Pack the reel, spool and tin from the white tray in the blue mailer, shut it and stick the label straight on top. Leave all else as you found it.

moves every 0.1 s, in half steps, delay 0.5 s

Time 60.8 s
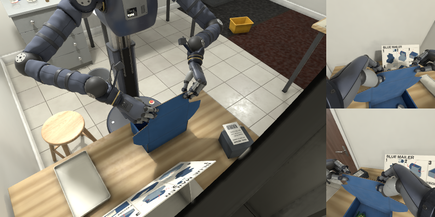C550 R494652371564569533558485420000t516538624i524552626m506550625r490540562l479539556e375626408 L525652393449570450442515580000t515460624i523447626m506447624r490460562l479460556e570642508

R469524544455500467500 L467520542455500467500
R469532542455500467500t500516494i497488495r499501499l500501499 L468528540454500469500r499499499l500499499
R474540536458500469500 L470534536458500471500e360592584
R477546529464500474500 L473536528462500472500e302588577
R485550520469500477500t498515495i496486495r500502499l500501499 L479542517467500475500i498513495r500499499l500500499
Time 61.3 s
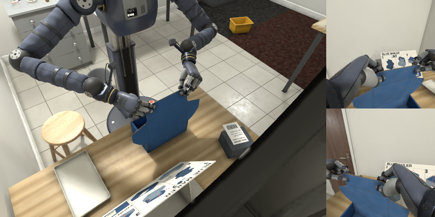C550 R490652377577562515551452429000t516538624i524553626m506550625r491540558l479540552e365628417 L521653399463562431448548571000t515459624i523445626m506447624r490459558l479460553e562656521

R490554515474500482500 L486554512477500478500
R493552509480500487500t498513495m499490495 L488554510482500483500
R497532504489500492500i498490496 L493532505i497508497m500508496e422494494
Rt501517494i499492497 L500512500496500497500e515502506
L504506499500500500500e549506512
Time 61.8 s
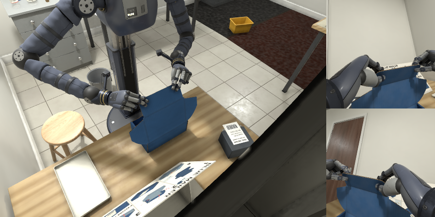C550 R483658387592539494532417454000t517540624i524554626m507552626r490541556l478541551e362637427 L514658409477539411466583544000t515459624i524446626m506447624r490458557l478458552e521677540

Le549504510
Le545502509
Rt501518493i498494497 Le540500506
Le536500505
Le532500503
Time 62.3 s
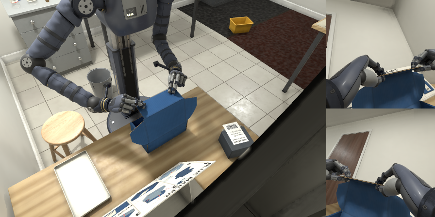C550 R481664389595529490524409465000t515537625i523549625m508553626r490543556l478542550e365642429 L512665411480530407475591535000t514460624i523449625m507445625r490457556l478458551e499678540

Lt503483494i499507497m499510495e530500503
Le530498503
Le528498502
Ri498494498m497488494 Le526498500
Le526498500
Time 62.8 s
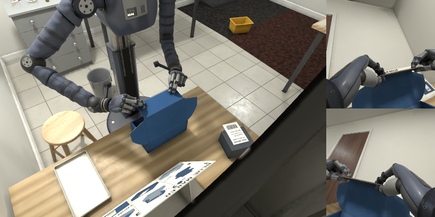C550 R482664389595529490524409465000t515538624i524550625m508553626r490543556l478542550e365642429 L512665411481530407475591534000t514460624i523449625m507445625r490457556l478458551e510678542

Le526496500
Rt503517493m501489494 Lt503483494i498506498m498510495e528496500
R501508496t503515495i499496498m501490495 L500506498t503485495i499505498m498509496e528496500
R500518500498500500500t501506498i499498499m500496498 L498516502498500498500t501494498i499502499m499504498e526496500
R497528504494500497500t499499500i499500500m498500500 L497528504495500495500t500501500i500499500m501500500
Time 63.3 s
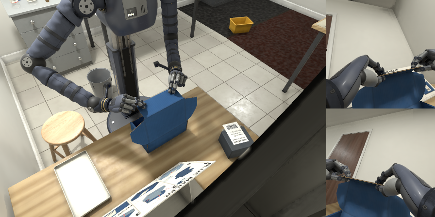C550 R482664389595529490524409465000t514538624i524550625m505553626r490543556l478542550e365642429 L512665411481530407475591534000t514460625i524449625m507446624r490457556l478458551e518678542

R498534502495500495500t499498500i500502500m499501500 L497534504495500495500t500502500i500498500m501499500
R500534500496500497500t500497500i500503500m499502500 L498532502496500497500t500503500i500497500m501499500
R500532498498500500500t501497500i500504500m499501499 L498530498496502497500t501503500i500497500m500499499
R502530498498500500500t502491499i501516501m500507498r500498504l500498503 L498528498t501510499i500489500m499493498r500500503l500501503
R503528496498500500500t502487499i500514500m501511497r500499504l500499503 L500526498498500498500t502514499i500486500m499488498r500501504
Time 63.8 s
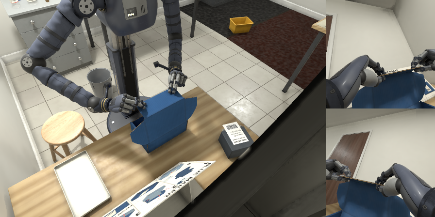C550 R481665389595528490523408467000t514537624i524550625m505555626r490543556l478542550e365643429 L512666411481528406476592532000t514461625i524448625m507444625r490457556l478458551e525677542

R503526496498500498500i500512500m502508497r500498507l501498506 L501522496t501511499m499490498r500503504l501502506
R501520496t501498500m502503497l501499503 L501516496498500498500t500504500m498494499r500501505
R500514498m502498498r500500503 L503512496m497499500r500501505l500500503
Rm501495498r500500502l500500502 L502508498m498502500r500500504l500500502
Rm501494499r500500502 Lt500499500m498504500
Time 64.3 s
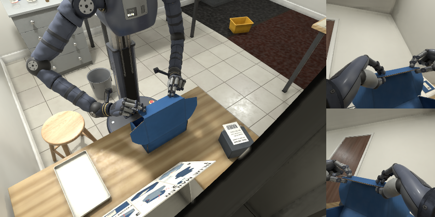C550 R481672390596524489520406471021t514528624i524561626m504567627r490542558l478541552e369648430 L512673412481525405479593529018t514470624i524439625m508433625r490458558l478459552e527676541

Rm500493499 Lm499506500l501500501
Rm500492500r500500501l500500502 Lm500507500r500500501l501500501
Rm499493500 Lm500508499
R492500497m499493500 L507500507m500508499
R479498495 L513496520m500507499
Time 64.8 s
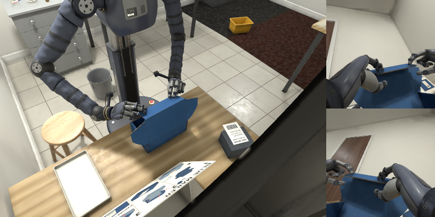C550 R481676389597523488519406472034t515523624i524569626m507576624r490541564l478540557e370649430 L512676411482524405480594527035t515477624i524431625m506421625r490460565l478460558e528676540

R457492487502500500500m499495499l501500500 L525492536502500502500m500506499
R441488479506500503500i500501500m499498499 L537488550503500507500t500501500i500499500m500503499
R440488469515500506500 L545490547510502514500
R453492460527498510500t500499500m500503500 L551492534519502523500m501499500
R471496453538496514500m500504501 L556496515525504532500m501498501
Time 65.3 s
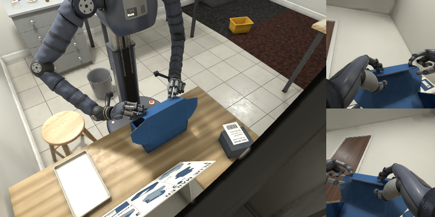C550 R481676389597523488519406472031t515524624i524569626m507570625r490541566l478539559e370649430 L512676412482524405480594527032t515476624i524431625m505427625r490460566l479461559e528676541

R484500445548494517500 L559500499530504539500
R493502442552494520500 L558502489534504544500
R495502441552494520500 L558504489534506544500
R495502441552494520500 L558502489534506544500
R495504441551494522500 L558504489536504542500
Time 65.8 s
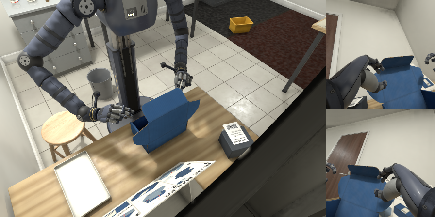C550 R466674382595530493525413459030t515523624i524570626m506568624r490541566l479539559e361635427 L524674423477531408469587537031t515477624i524430625m506431624r490460566l479461559e535672554

R497504441551496522500 L555504484536504542500
R503504442552496520500 L554506480534504544500
R508506447550496520500 L548504475532504541500
R517506454546496517500 L541504470531504537500
R518502464536498514500 L530502474524504528500
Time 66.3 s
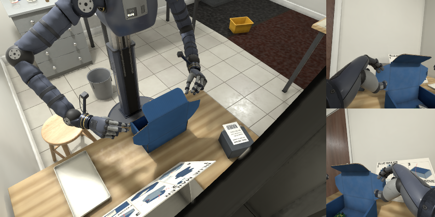C550 R464675367588544517542446427032t515523624i524570626m506570625r490541566l479539559e363624417 L539675421457545422443553562032t515477624i524430625m506430625r490460566l479461559e543670552

R514502476525498510500 L519502481517502519500
R506500489513498506500 L509502491509502509500
hold
hold
hold
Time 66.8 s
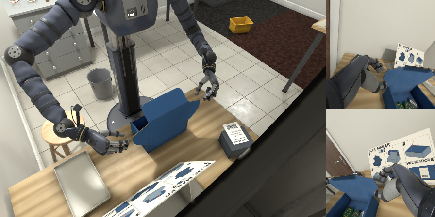C550 R466677354579545542551490414032t515523624i524570626m506570625r490541566l479539559e373619407 L550676415436546438434509574032t515477624i524430625m506430625r490460566l479461559e552666541

R505500505500502500500 L497500495
R513500510 L489500490
R520500515500502500500 L480500485500498500500
R525498520500502500500 L473498480
R527500524500504500500 L469500477
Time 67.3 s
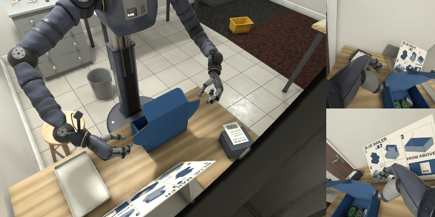C550 R467677352577545546552500414032t515523624i524570626m506570625r490541566l479539559e375619405 L552677413433545442435501576032t515477624i524430625m506430625r490460566l479461559e553665538

R527500524t500504500i500495499m500496500 L471500477t500496500i500504500m500504500
R522500517500502500500i500494499m500495500 L478500483i500505500m500505500
R515500510t500504500i500495500m500495500 L485498490t500496500i500505500m500505500
R507500507t500503500i500496500m500495500 L493500495t500496500i500505500m500505500
Rt500503500i500496500m500495500 Lt500496500i500505500m500505500
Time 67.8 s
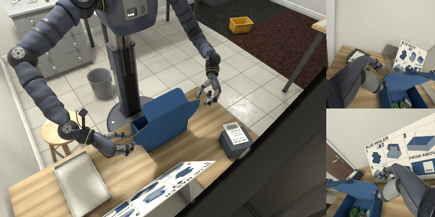C550 R472677356577545545550500413032t515523624i524570626m506570625r490541566l479539559e374619406 L547677409433545441434501575032t515477624i524430625m506430625r490460566l479461559e550668534

Rt500503500i500495500m500495500 Lt500496500i500505500m500505500
Rt500504500i500496500m500495500 Lt500496500i500506500m500505500
Ri500496500m500495500 Lt500496500i500506500m500505500
Rt500504500i500495500m500495500 Lt500496500i500506500m500505500
Rt500504500i500495500m500495500 Lt500496500i500506500m500505500
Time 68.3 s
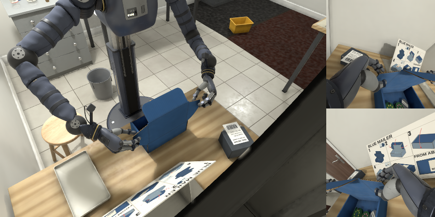C550 R476677359578545544549500413020t515528624i524563625m506563625r490541566l479539559e374619406 L543677406433545441434500575019t515471624i524437626m506437625r490460566l479461559e547669532

Rt500504500i500495500m500495500 Lt500496500m500505500
Rt500504500i500495500m500496500 Lt500496500i499503499
Rt499504500i500497500m500500499 Lt500498499i499503499m500502499
Rt500501500i499499500m500498499 Lt501491497i498505498m499504497r500500498l500500499
Rt500506498i499497499m500495498r500500499l500500499 Lt501485494i498508497m499507496r500500497l500500497
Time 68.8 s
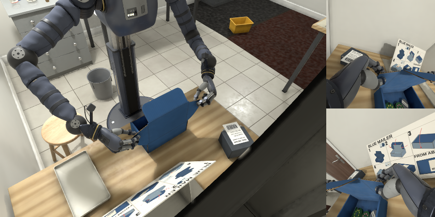C550 R476677359578545544549500413007t515533624i524556625m506555626r490541566l479539559e374619406 L543677406433545441434501575004t515465624i524446626m506445626r490460566l479461559e547669532

Rt501513495i498494497m499492496r500500497l500500497 Lt502483494i498508497m499508496r500500497
Rt502516494i498492496m499491495 Li498508497r500500497l501499497
Rr500500497l501500497 Lr500500497
Rt502516494i498492497m500491496r500500497 Lr500500497l501499498e535480507
Rl501501498 Lr500500497l500500498e565460510
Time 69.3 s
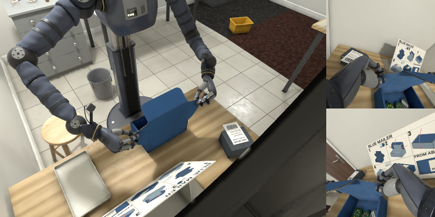C550 R476677359578545544549500413001t515536625i524552626m506553626r490541566l479539559e374619406 L543677406433545441434501575000t515463624i523449625m506448625r490460565l479461559e547669532

Rm499491496r500500497l500500498 Le573452509
Lr500499497l500500498e566450504
Rr500501497l500500498 Le561450499
Le553452496
Lt501484494r500499499l500499499e546456493
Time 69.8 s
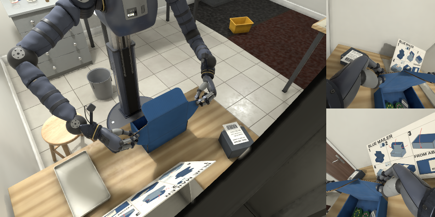C550 R476677359578545544549500413000t515538624i524551625m507551625r490540561l479540555e374619406 L543677406433545441434501575000t515462624i524450625m506448625r490460560l479460554e554665533

Ri498493497r499501499l500501499 Le540458492
Le534460491
Lr499499499e530462490
Rr500501499l500501499 Le526464490
Le522468489
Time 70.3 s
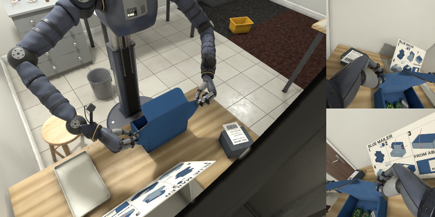C550 R476677359578545544549500413000t515538624i524550625m507551626r490541558l479540552e374619406 L543677406433545441434501575000t515462624i524450626m506448625r490459557l479460552e567655533

Le520470489
Le518472489
R500500502500504500500 L497500504502496500500
R497500508500512500500 L493500507500490500500
R494500515500520500500 L488500510500482500500e475540520
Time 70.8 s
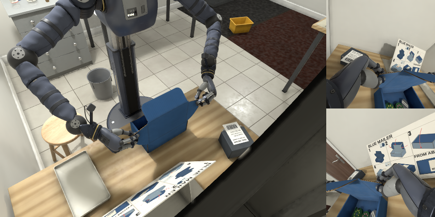C550 R476677359578545544549500413000t515538624i523550625m507551626r490542556l478541551e374619406 L543677406433545441434501575000t515462624i524450626m506448625r490458556l478459551e575644530

R493500521500524500500 L484500514500476500500
R494500523500528500500 L479502515500472500500
R498500524500528500500 L478502513500472502500
R500500526502526498500m498490494r500501500 L478502511500472502500
R504502527502524498500 L476502509500474500500
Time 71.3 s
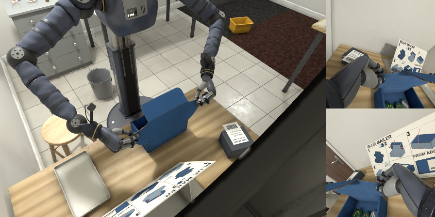C550 R475677360580545539544500410000t515538624i523550625m507551626r490543556l478542551e371619408 L542677407437545438430501571000t515462624i524450625m506448625r490458556l478459551e576644531

R504502527500524498500 L475502506500476500500
R504502527500524498500 L473502506498474502500
R507504535500534498500 L461504506498464502500e423554486
R509504546500548500500t503515494m500491496 L448506506500452502500
R512506552500556500500 L441508503500446500500
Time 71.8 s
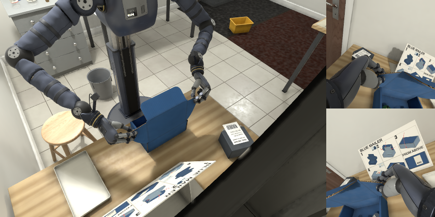C550 R473677364587545518520500402000t514538624i523550625m506552626r490543556l478542551e363630420 L539677410454546424414500552000t514461624i524450625m506448625r490458556l478459551e564658536

R516508553500558498500e607630658 L439508499500444500500e367550447
R519512549502550498500e616596643 L442512495500450502500
R517516545502542500500e608562626 L446518496502460502500
R510524542500528500500e578532601 L455524503502474500500
R502532539500516500500e534510568 L462532512502486500500
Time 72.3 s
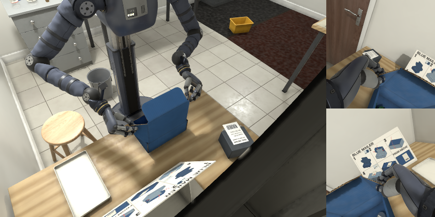C550 R474677372588545489488500401000t516538624i524551625m506550625r490543556l478542551e370659450 L532677413482545412402500520000t515462624i524449626m506449625r490458556l478459551e541672532

R495540534e503498545 L467542515502494500500
R492546527e486492528 L473548516
R492548523e478490513 L479550515
R495546517e480492509 L484546512
R498538512t500517494m500493496e492496511 L489538506
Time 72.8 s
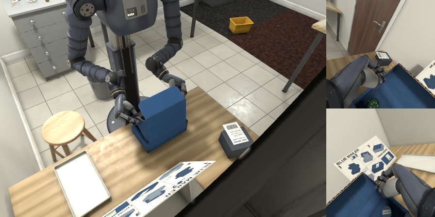C550 R475680383578544457452500412000t517537624i524552626m506551625r490543556l478542551e391673479 L521680414515544412401500483000t516463624i524447626m506449625r490458556l478459551e519676524

R501528506e499498508 L493528503t499484494i497512495m500506497r500499500
R504516503 L496518499
R506508501502498500500
hold
hold
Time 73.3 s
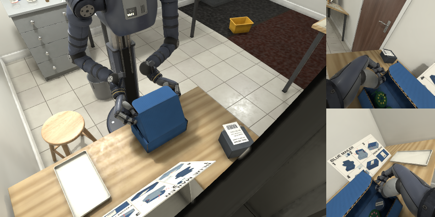C550 R472689388577544455450500413000t517536624i524553626m506551625r490543556l478542551e387672484 L517690419518544412402501480000t516463624i525446627m506449625r490458556l478459551e517677528

R506502503t499511497i499494498m499495498
Rt500502500i500499500m500499500 Lt499487495i496511496m499504497
R506502503t500499500i500501500m500501500 Lt499488496i496510497m499504498
Rt500498500i500502500m500503500 Lm499503498
Rt500497499i500505500m500504499 Lt499489496m500503499
R502500500t500494499i500508499m500508499r500499501l500499501 Li498510496
R497496504t499496500i500508499m500509500r500500503 Lt499490496m500502499
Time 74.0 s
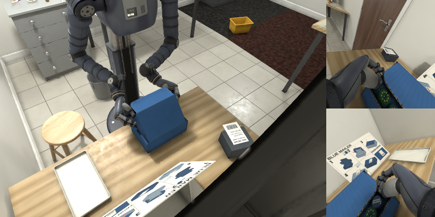C550 R471693389577545455450500414001t516536624i525553626m507551626r490543556l478542551e387671486 L516693420518544412402501480000t516463624i525447626m507449625r490457556l478459551e516678529

R491492509t499499500i499506498r500499504l501498505
R480488513i499502499m499503500r500497505l501499503 Lt499490497i498509497
R467484515t499501500i499499500r500498506l501499505 Lm500501500
R460480510495496503500i500498501m499500500l500499504
R461476502491490509500t500503501m500496500r500500504l500499504e445472490
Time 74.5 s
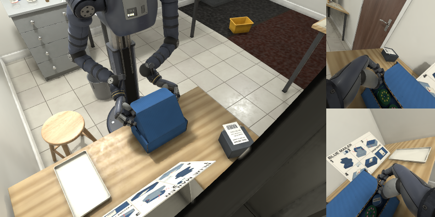C550 R471693390578545456451500413014t516531624i525561626m507559625r490543557l478541551e387671487 L516693420518544412402501481000t515463624i524447626m506449625r490457556l478459551e516678529

R472472496483484516500t500504500i500496500m500495500l500500502e441470473
R484468496477476521500t500505500i500495500m500495500r500500501
R496464499472472526500t500505500i500495500m500495500
R504460503469470530500t500504500i500495500m500495500
R506458503469468530500t500505500i500495500m500495500
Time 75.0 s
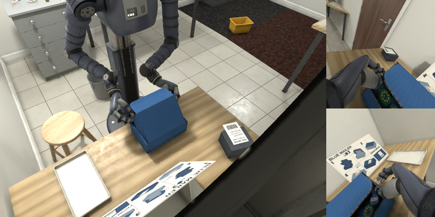C550 R464688393578546457452497412017t515531624i524563625m506563625r490540565l479539558e377666488 L516693420517544412402500481001t516464624i525447627m506449625r490457556l478459551e516678529

R508460503469468530500t500505500i500495500m500495500
R509462505467468529500i500496500m500499500e455456436
R513464510467468529500t500505498i499497499m500497498r500500499
R518468513469468530500t500509496i499495498m499494497r500500497l501500497
R524476516469468530500t501510496i499495498
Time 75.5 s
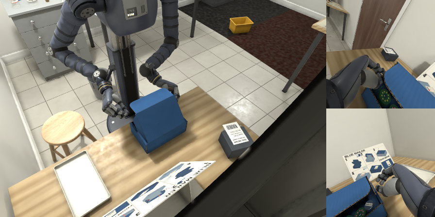C550 R462679394576554463478468408002t515538625i524556626m506554626r490540566l479539559e363657477 L516693420517544412402500481001t516464624i525447626m506449625r490457556l478459551e516677529

R530484517467468529500t500503499i500498499m500498499r500500497
R533490519467468529500r500500497l500500498
R535492522469468530500l500501498e499460417 Lt498490497m500499500
R535494522469468530500r500501498e505458414
R535496522469468530500e512460419
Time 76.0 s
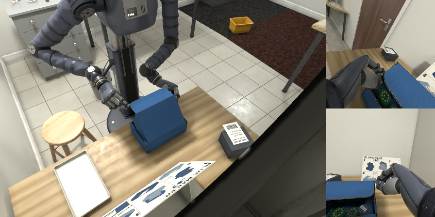C550 R465670396569565468518442421000t515543624i524552625m506550625r490540564l479539558e353645459 L516693420517544412402500481001t516464624i525447626m506449625r490457556l478459551e516677529

R535498524469468530500e517464426 Lt499490497m499504498
R533500521469470530500
R529502521472472526500
R524510518479478521500
R516520515485484516500
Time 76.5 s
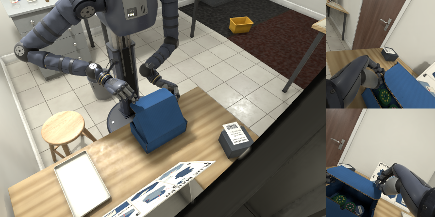C550 R473668401561572466552432448000t515542624i524551625m506551625r490541561l479540555e352637443 L516693420517544412402500481001t516464624i525447627m506448625r490457556l478459551e516678529

R509528509493490509500
R503530505
R499524504500498500500 Lt498490496i496510496m500501499
R500516502
R500510500
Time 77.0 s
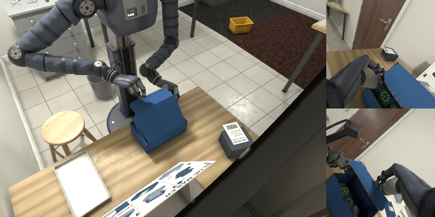C550 R481670407550577461579440483000t515542624i524551625m506551625r490541560l479540555e359632426 L516693420517544412402500481000t516464624i525447626m506450624r490457556l478459551e516678529

hold
hold
hold
L498500502t500495499i499505498
L496498501t500501500i500501500m500501500
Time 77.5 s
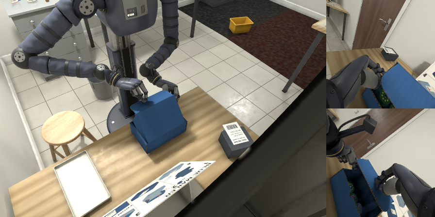C550 R482676408550577461580442487000t515542624i524552625m506551625r490541560l479540555e360635428 L516693420517545412402500481000t515464624i524448626m506450624r490457556l478459551e516678529

Lt500501500i500499500m500498500
Lt500503500i500497500m500497500
L500500500t500503500i500498499m500496500
L500500502t500506500i501489499m500492501r500501502l500501502
L497496506t500503500i501487499m500492501r500502504l500501504
L494492513t500499500i500489499r500501503l500501503
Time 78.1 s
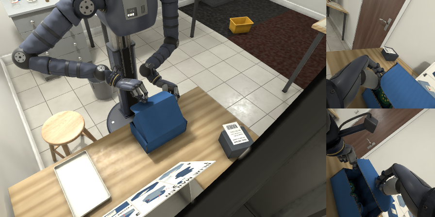C550 R482676408550577461580442487000t515542624i524552625m506551625r490541560l479540555e359635428 L515693420517545412402500481002t515465624i524446627m506449624r490457556l478459551e516678529

L494488527i499498499m501497500r500501506l501502503
L498484536l501502503
L511484536501506496500r500501505l501501503
L522484528502514490500t500495500i500504500m500504500l500500503
L529486509502524484500
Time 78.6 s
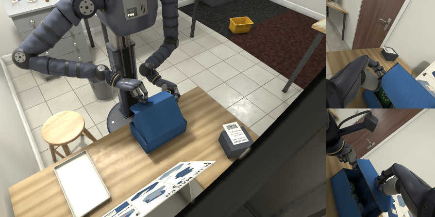C550 R481676408550577461580442487000t515542624i524552625m506551625r490541560l479540555e359635428 L515692421516545412402500482017t515471624i524437626m506440625r490459559l478460554e516678530

L532486491503534478500t500495500i500504500m500504500e582482517
L532484477506542473500t500495500i500505500m500504500e594474506
L529484470507544471500t500495500m500504500e593470500
L525484467507546471500t500495500i500505500m500504500e589464498
L528484466507546471500t500496500i500505500m500505500e588458495
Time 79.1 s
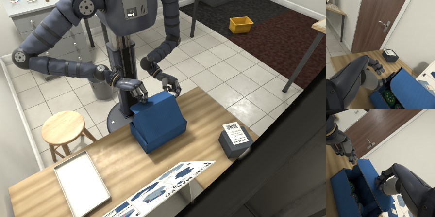C550 R481676408550577461580442487000t515542624i524552625m506551625r490541560l479540555e359635428 L517688429512545412401505489011t515466624i523439625m507440625r490460566l478461559e524677539

L528482466505546470500i500505500e586452491
L524484465505546470500t500495498i500501499m500501499e583448484
L520484463507546471500t501490497i499503498m499503498r500500498l501499498
L516486460507546471500t501494498i499501499m499502499r500500497
L508488459507546471500r500500497l501500497
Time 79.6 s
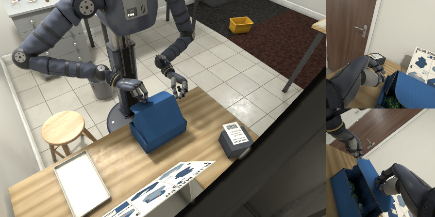C550 R481676408550577461580442487000t515542624i524552625m506551625r490541560l479540555e359635428 L524685422490550414409530528000t515459625i524445625m507447625r490460566l478461559e548668539

L502490458507546471500i500502500r500500497l500500498
L496492457507546471500r500499498l500499498e549436445
L490494458507546471500r500499498e542432436
L486498459505548470500e533434432
L479504462505548470500e523436427
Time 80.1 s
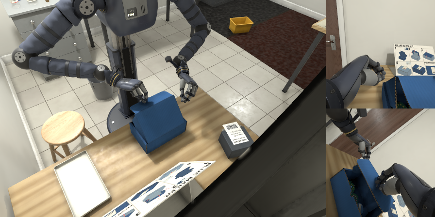C550 R481676408550577461580442487000t515542624i524552625m506551625r490541560l479540555e359635428 L528681412471560425439549563000t515456624i523447625m506448625r490460564l479461557e567655533

L477508466507546469500e516434424
L473508465507544469500
L473510467507544471500
L472510469507544471500
L474510472506542473500
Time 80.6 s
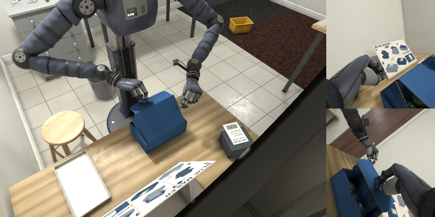C550 R481676408550577461580442487000t515543624i524552625m506551625r490541560l479540555e360635428 L525680402461573444486556582000t515456624i524448626m506448625r490459561l479460555e576638516

L476508474506538475500
L483506481505528481500
L490502488502518488500
L495502495501508494500
hold
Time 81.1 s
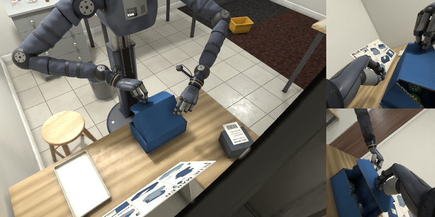C550 R482676408550577461580442487000t515542624i524552625m506551625r490541560l479540555e360635428 L518683394464586464535549580000t515456624i524448626m506448625r490459561l479460555e574624495

hold
R500504502 L496502499
R499510504 L490506500
R501518508 L480512501
R500524512 L476514500
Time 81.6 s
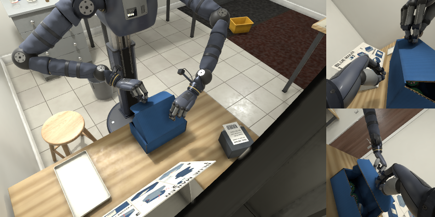C550 R482676408550577461580442487000t515543624i524552625m506551625r490541560l479540555e360635428 L515685391469591473556541573000t515456624i524448626m506448625r490459561l479460555e570620488

R500530512 L476514500
R501532508 L479512503
R503532507498502500500 L488508502
R504530503t500507498i499497499m499496499e507526521 L493506503
R506528501497502495500t501509497i499496499m499495499r499501498l500501498e506530527 L495504503t501494498i499502499m500503499
